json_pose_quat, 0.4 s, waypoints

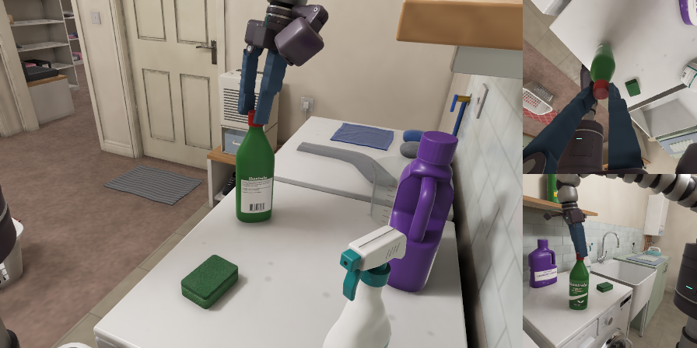R 660 -78 262, -24 -8 -97, 33 -94 -1, 34. Camera 400 -722 500, 34 81 -47, 93 -37 3
{"arm": {"position": [0.660, -0.078, 0.262], "rotation": [0.017, 0.978, 0.167, -0.123], "gripper": 0.034}}

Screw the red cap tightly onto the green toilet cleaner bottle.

{"arm": {"position": [0.660, -0.078, 0.261], "rotation": [0.016, 0.978, 0.168, -0.121], "gripper": 0.000}}
